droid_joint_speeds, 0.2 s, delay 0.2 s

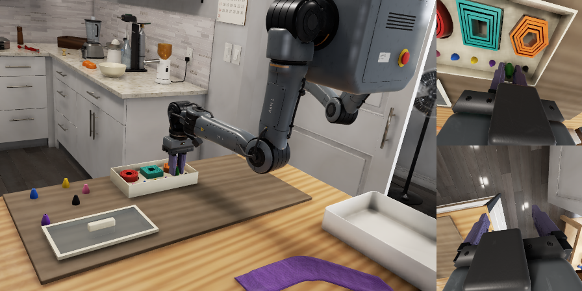R joints 22 3 20 89 -22 -99 1, 567 -378 184, 20 -5 -98, 0 -100 5, 94. L joints -3 -1 7 101 -1 -98 -7, 412 292 62, 0 0 -100, -1 -100 0, 22. Torso joints 621. Base. Camera -602 975 608, 72 -61 -34, -61 -78 11

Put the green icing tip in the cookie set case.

[0.00, 0.00, 0.00, 0.00, 0.00, 0.00, 0.00, 0.00, -0.01, 0.00, -0.01, -0.06, 0.00, 0.07, 0.00, 0.83, 0.000, 0.000, 0.000, 0.00]
